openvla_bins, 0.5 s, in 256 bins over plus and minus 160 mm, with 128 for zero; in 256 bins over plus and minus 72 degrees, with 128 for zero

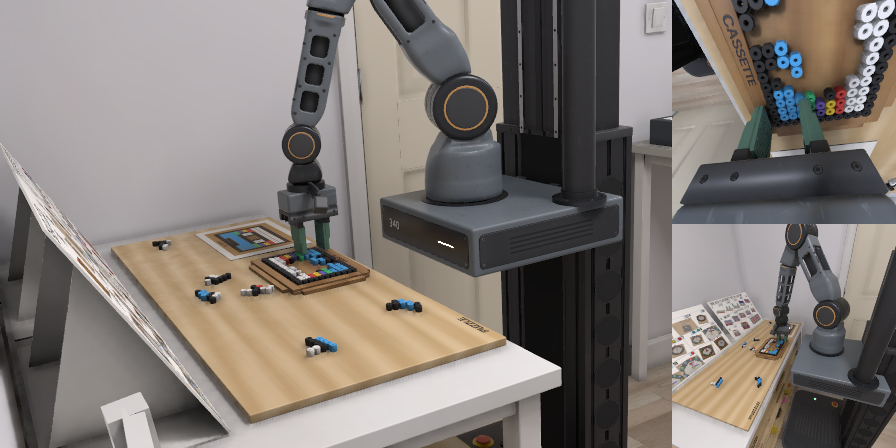R -45 36 1411, 8 96 25, -89 19 -41, 34. Base. Camera 1208, -8 -96 -25

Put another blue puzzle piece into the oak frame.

120 119 116 128 126 128 111 128 128 128
